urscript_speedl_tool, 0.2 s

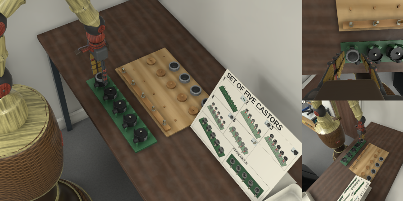R -225 1420 1328, -1 100 0, 52 0 -85, 58. Base. Camera 1491, 0 77 64, 100 1 0

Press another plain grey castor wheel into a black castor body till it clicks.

speedl(in_tool([0.019, 0.004, -0.051, -0.01, -0.01, 0.00]), a=5)
rq_move(136)
set_base([0.000, 0.000, 0.00])
